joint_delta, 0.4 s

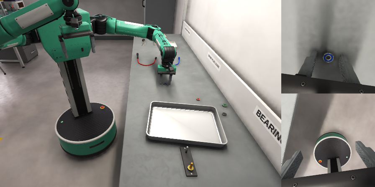R joints 102 18 -73 87 -79 111 -108, 577 -35 312, 0 0 -100, 0 -100 0, 110. L joints 70 62 -73 89 80 -89 -9, 611 452 14, -1 0 -100, -57 -82 0, 46. Torso joints 592. Base. Camera 1329 -192 592, -69 44 -57, 53 85 0

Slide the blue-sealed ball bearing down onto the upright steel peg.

L500499500498501500499454
